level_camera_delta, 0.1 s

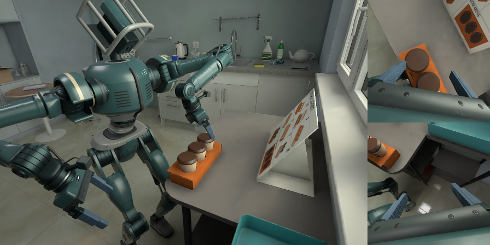R -235 424 393, 56 82 13, 22 0 -97, 110. L 71 420 784, 38 91 17, 38 2 -92, 110. Base. Camera 589, -2 44 90, 100 5 0

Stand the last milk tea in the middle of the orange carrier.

R500500500500500500500 L525489519500500500500 B500500500
